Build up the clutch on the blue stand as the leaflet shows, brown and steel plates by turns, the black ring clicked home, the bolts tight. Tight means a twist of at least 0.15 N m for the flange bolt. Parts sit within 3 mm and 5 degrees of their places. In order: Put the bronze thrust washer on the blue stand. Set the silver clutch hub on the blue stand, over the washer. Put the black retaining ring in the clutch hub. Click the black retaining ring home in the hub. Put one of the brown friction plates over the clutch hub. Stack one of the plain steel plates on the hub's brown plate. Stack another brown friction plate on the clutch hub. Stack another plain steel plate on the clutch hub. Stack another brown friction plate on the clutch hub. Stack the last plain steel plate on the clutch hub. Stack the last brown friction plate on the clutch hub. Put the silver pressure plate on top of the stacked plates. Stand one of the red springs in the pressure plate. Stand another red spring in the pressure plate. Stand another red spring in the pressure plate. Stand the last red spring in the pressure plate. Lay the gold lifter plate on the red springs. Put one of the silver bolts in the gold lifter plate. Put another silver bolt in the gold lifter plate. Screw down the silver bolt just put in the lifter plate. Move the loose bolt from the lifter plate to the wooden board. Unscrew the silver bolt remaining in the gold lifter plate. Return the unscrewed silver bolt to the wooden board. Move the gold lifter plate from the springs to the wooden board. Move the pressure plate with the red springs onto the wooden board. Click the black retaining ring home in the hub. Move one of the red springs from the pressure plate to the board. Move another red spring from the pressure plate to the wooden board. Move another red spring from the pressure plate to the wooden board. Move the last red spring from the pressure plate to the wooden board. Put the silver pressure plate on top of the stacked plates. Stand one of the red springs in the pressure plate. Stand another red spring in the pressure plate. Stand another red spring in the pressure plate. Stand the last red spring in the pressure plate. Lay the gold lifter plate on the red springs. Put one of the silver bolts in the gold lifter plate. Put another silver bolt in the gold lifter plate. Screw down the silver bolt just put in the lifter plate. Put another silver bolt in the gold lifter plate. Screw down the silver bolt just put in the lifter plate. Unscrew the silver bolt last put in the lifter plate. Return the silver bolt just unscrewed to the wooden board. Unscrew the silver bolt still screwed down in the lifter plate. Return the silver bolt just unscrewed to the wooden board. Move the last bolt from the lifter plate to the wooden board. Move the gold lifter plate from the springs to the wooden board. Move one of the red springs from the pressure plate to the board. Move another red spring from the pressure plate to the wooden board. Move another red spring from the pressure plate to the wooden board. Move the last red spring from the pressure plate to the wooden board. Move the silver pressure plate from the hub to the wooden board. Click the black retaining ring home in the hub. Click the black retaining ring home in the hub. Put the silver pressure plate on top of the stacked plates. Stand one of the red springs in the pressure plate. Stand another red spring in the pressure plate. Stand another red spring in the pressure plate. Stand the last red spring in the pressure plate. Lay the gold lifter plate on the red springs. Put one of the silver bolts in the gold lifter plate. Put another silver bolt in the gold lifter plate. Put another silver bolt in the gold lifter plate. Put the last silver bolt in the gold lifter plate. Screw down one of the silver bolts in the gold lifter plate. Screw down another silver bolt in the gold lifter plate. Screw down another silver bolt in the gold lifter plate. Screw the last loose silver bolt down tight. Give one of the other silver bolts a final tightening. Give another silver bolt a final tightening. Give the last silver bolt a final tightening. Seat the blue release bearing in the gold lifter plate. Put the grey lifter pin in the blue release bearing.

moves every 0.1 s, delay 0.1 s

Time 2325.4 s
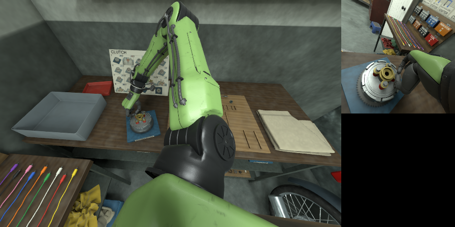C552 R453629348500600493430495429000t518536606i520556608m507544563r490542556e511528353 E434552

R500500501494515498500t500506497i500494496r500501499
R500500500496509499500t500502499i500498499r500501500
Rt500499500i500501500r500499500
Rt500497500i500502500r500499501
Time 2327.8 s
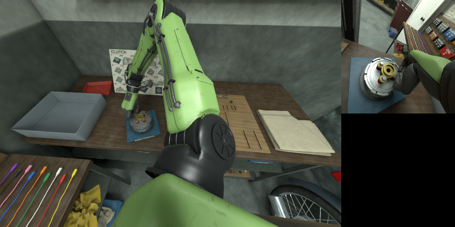C552 R453629347500600501461501408005t518532606i518562608m507544574r490540566e501526350 E434552

R500500499500484500500
R499500499500484500500
R500500500499483499500
R500500500498483499500
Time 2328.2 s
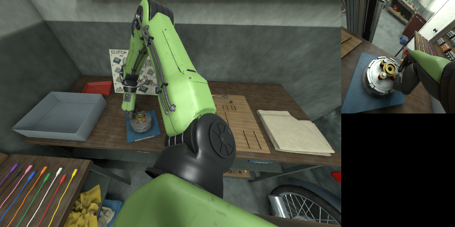C552 R453629347500600501485501401005t518532606i518562608m507544574r490540566e492525348 E434552

R500500499497484500500
R500500499498490500500
R500501500
hold
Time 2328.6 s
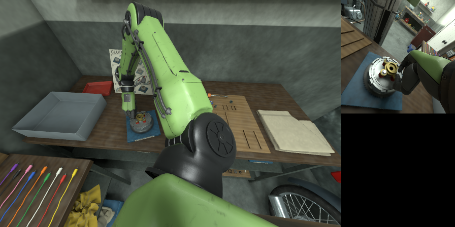C552 R453629347500600498504498400005t518532606i518562608m507544574r490540566e485527346 E434552

Rt500504500i501495499
Rt500505500
Ri501495500
Rt500499500i500495500
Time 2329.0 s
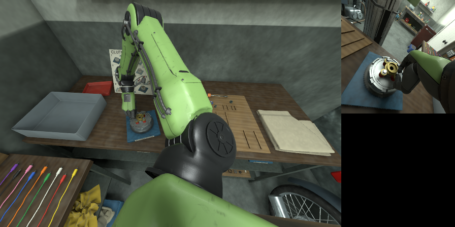C552 R453630347500600498504498400000t518535606i519558608m507544574r490540566e485527346 E434552

Rt500497500i500498500
Rt500500498i500498498
Rt501503498i501497497m500500497r500500498
Rt501504498i501496497r500500497
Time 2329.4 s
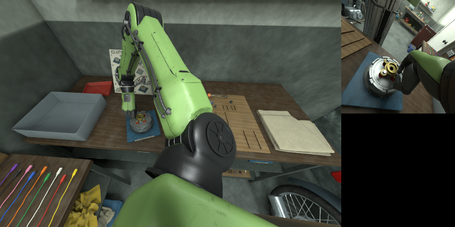C552 R453629347501600498503498400000t518534606i519556608m507544574r490540566e485527346 E434552

R500500500500501500500t501505498i501494497m500500497
R500500500501507500500t500506498m500500497r500500497
R500500500502513500500i501493497m500500497r500500497
R500500501502516500500t500508497i501492496m500500497
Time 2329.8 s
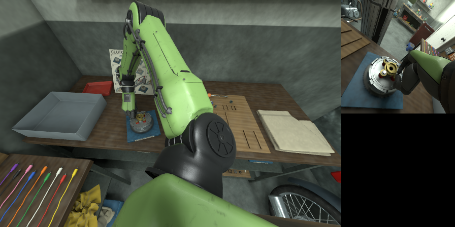C552 R453630347501600500496500400000t518535606i519556608m507544570r490540562e486526347 E434552

R500500501501516501500m500500497r500500497
R499500501500516501500m500500497
R499500501500516500500
R500500501500516500500m500500497r500501498
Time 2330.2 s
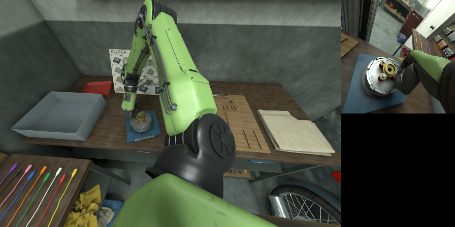C552 R453629347500600501473501404000t518535606i519556608m507544566r490540559e494525349 E434552

R500500501499515500500
R500500501498515500500
R500500501498516500500m500501499r500501499
R500500501497516500500
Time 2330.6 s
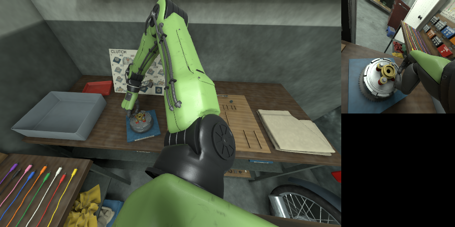C552 R453629347500600499451499413000t518535606i518556608m507544564r490541557e502526351 E434552

R500500501497516500500
R500500501496516499500r500501499
R500500501495515499500
R500501501494515499500
